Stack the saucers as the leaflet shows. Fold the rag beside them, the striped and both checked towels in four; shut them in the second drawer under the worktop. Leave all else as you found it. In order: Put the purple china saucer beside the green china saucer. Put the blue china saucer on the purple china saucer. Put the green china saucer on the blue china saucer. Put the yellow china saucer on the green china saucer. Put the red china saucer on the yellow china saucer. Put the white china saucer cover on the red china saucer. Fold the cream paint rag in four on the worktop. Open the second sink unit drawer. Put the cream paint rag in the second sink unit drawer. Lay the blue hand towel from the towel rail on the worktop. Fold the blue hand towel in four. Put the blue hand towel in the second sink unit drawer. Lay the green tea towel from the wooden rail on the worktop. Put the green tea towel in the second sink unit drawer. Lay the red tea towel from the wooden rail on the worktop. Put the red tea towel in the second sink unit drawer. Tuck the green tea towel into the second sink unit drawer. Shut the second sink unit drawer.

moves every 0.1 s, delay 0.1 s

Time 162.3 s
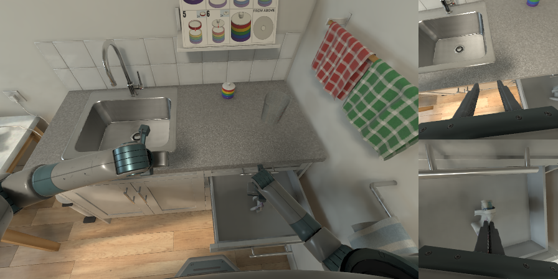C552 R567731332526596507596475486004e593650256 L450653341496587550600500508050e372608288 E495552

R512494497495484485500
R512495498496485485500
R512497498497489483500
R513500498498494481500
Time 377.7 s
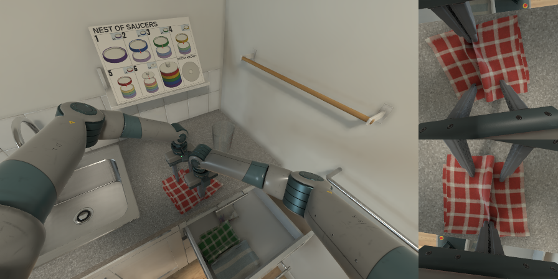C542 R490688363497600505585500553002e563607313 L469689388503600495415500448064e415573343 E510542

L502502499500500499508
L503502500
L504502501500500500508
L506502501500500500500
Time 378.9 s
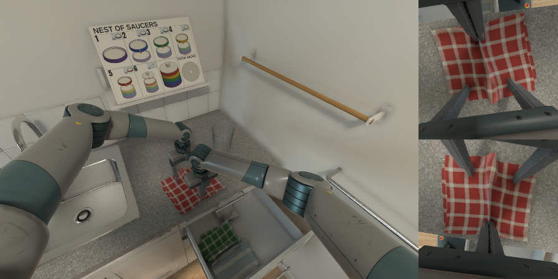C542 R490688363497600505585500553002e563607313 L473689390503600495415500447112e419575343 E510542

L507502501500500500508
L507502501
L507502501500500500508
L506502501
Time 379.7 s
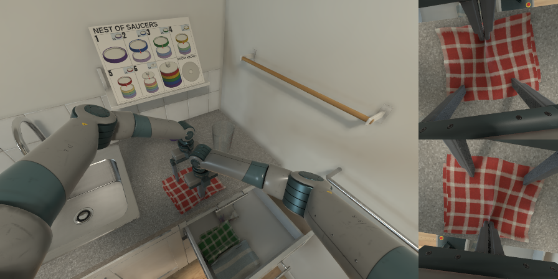C542 R490688363497600505585500553002e563607313 L476689392503600496415500448127e422576344 E510542

L502499498499500499500
L502497498499500499490
L501495497499500499490
L499493495499499499490
L498493493499499499490
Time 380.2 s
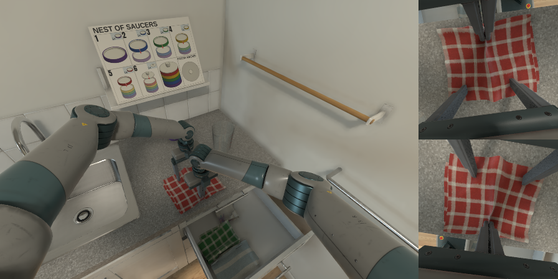C542 R490688362497600505585500553002e563607313 L476688391503600494415500448117e421575343 E510542

L496495491499500499460
L496498491500500500460
L497501492500500500460
L499503494500500500460
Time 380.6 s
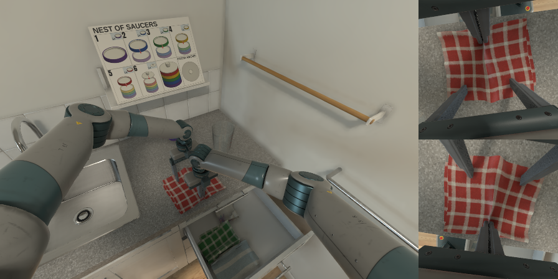C542 R490688363497600505585500553002e563607313 L475687389504600494415500447091e419574343 E510542

L500504496500500500473
hold
hold
hold
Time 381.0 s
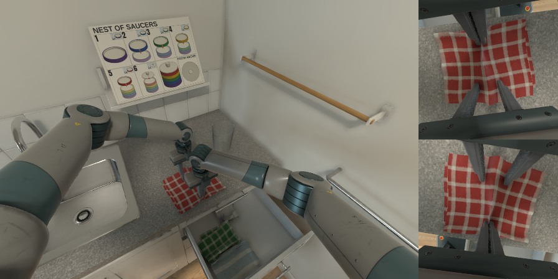C542 R490688363497600505585500553002e563607313 L474689388504600494415500447050e418575343 E510542

hold
L501500499
L501501499
L501502498
L501502498
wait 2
L501503498
L501502498500500500490
hold
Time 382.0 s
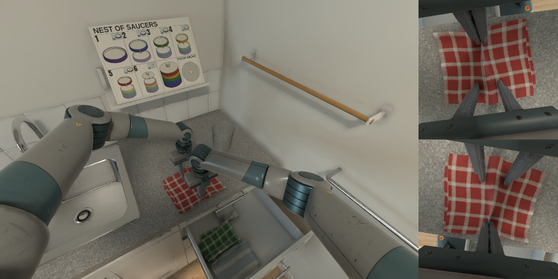C542 R490688363497600505585500553002e563607313 L474689389504600494415500447050e419576343 E510542

hold
hold
L500502498500500499491
hold
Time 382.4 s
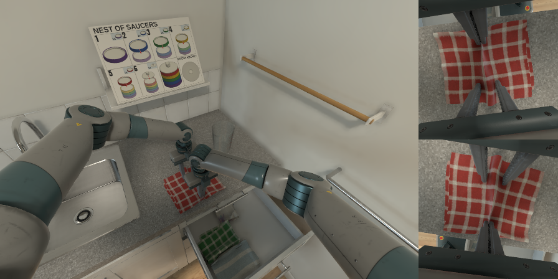C542 R490688363497600505585500553002e563607313 L474689389504600494415500447032e419576343 E510542

L500502498500500500492
hold
L501503498500500500490
L501502498500500500490
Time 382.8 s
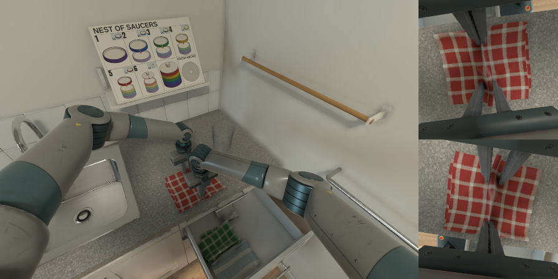C542 R490688363497600505585500553002e563607313 L474689389504600494415500447015e419576343 E510542

L500502498500500500493
hold
L500503498500500500494
L500502498500500500494
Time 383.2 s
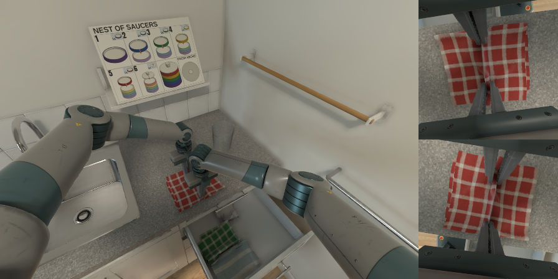C542 R490688363497600505585500553002e563607313 L475689389504600494415501447010e419576343 E510542

L500502498500500500495
L500502498499500500495
L500502498499500500495
hold
hold
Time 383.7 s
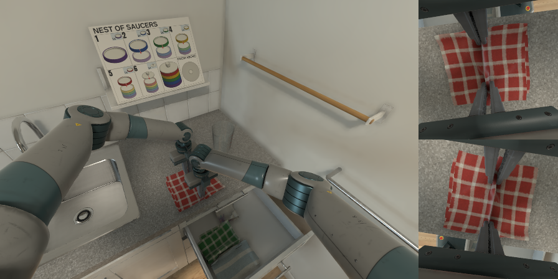C542 R490688363497600505585500553002e563607313 L475689389505600494415501447009e419576343 E510542

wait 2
L500503499500500500510
L500502499500500500506
hold
L500502498
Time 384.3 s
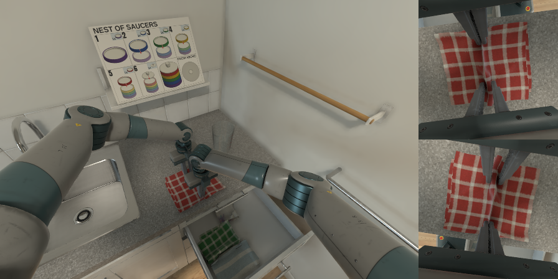C542 R490688363497600505585500553002e563607313 L475689389505600494415501447016e419576343 E510542

hold
hold
L500502498500500501508
hold
hold
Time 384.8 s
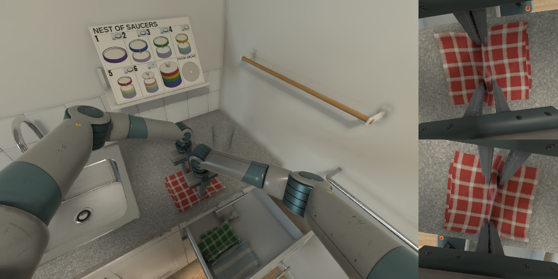C542 R490688363497600505585500553002e563607313 L475689389504600494415500447024e419576343 E510542

L500502498500500500500
L500502498500500500508
hold
L500502498500500500508
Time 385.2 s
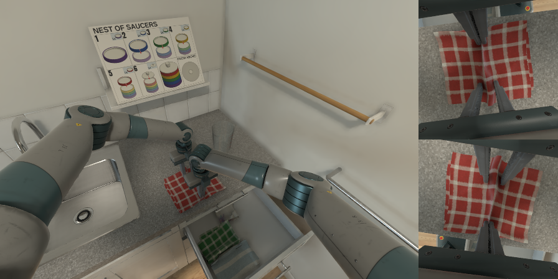C542 R490688363497600505585500553002e563607313 L475689389504600494415500447032e419576343 E510542

hold
L500502498500500500509
hold
L500502498500500500506
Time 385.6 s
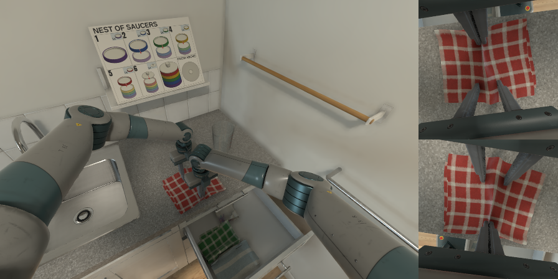C542 R490688363497600505585500553002e563607313 L475689389504600494415500447048e419576343 E510542

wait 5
L500499498
L500495498500500500540
L500494499500500500540
L500494499500500500540
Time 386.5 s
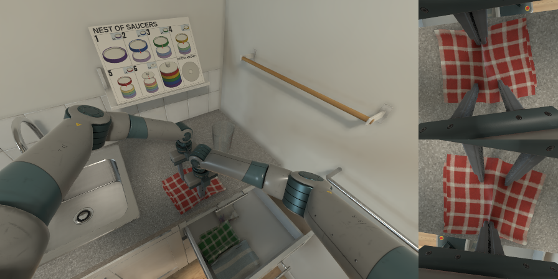C542 R490688363497600505585500553002e563607313 L474688388504600494415500447071e418575343 E510542

L501498499500500500514
L501502498
L501503498
hold
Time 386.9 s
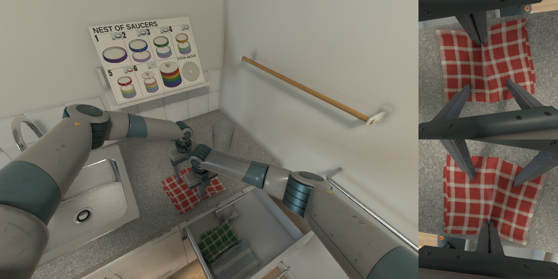C542 R490688363497600505585500553002e563607313 L474688388504600494415500447101e419576343 E510542

L500500499
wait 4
L501500499
hold
hold
hold
L500501499
hold
L501502499
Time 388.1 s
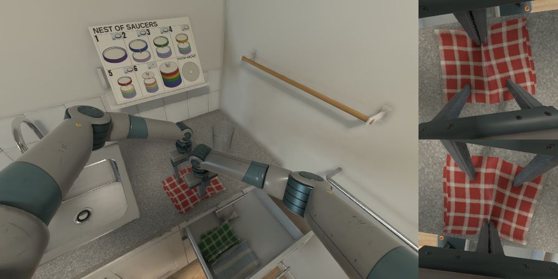C542 R490688363497600505585500553002e563607313 L474689389504600494415500447101e419576343 E510542

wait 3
L501503499
L500503499500500500490
L500502498
hold
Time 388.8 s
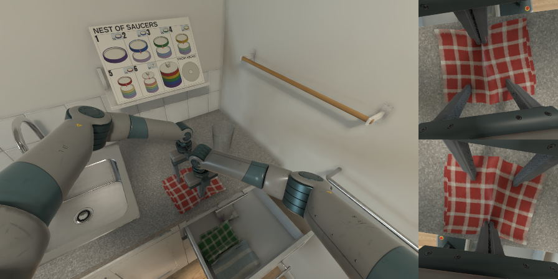C542 R490688363497600505585500553002e563607313 L474689389504600494415500447091e419576343 E510542

hold
L501503498500500500490
L501502498500500500490
L501502498500500500490
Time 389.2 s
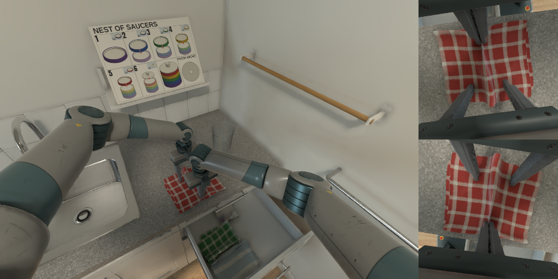C542 R490688363497600505585500553002e563607313 L474689389504600494415500447081e419576343 E510542

L501502498500500500490
L500503498500500500492
hold
L500502498500500500490
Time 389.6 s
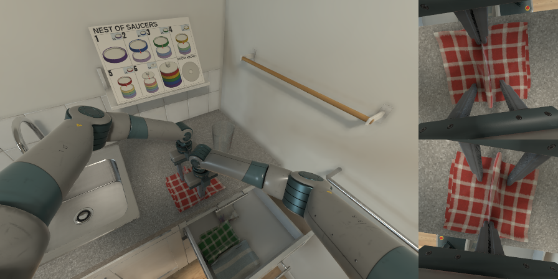C542 R490688363497600505585500553002e563607313 L474689389504600494415500447063e419576343 E510542

L500502498500500500490
L501502498500500500490
L501502498500500500490
hold
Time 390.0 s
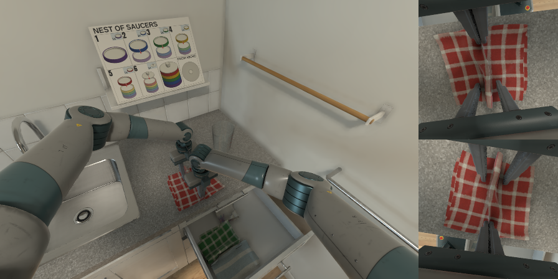C542 R490688363497600505585500553002e563607313 L474689389504600494415500447044e419576343 E510542

hold
L500503498500500499492
hold
L500502497500500500490
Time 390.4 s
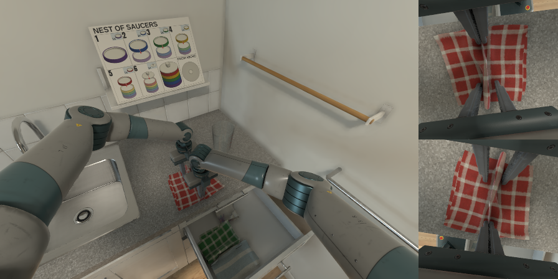C542 R490688363497600505585500553002e563607313 L474689389504600494415500447036e419576343 E510542

hold
L501502498499500500490
L501502498499500500490
L501502498500500500492
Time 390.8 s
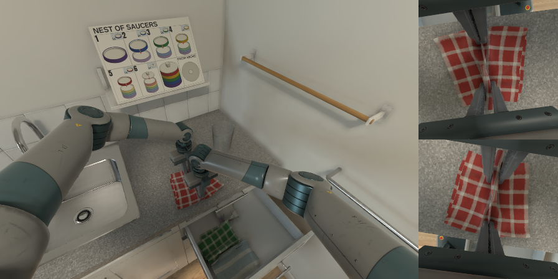C542 R490688363497600505585500553002e563607313 L474689389504600494415500447017e419576343 E510542

hold
L501502498500500500495
L501502498500500500495
hold
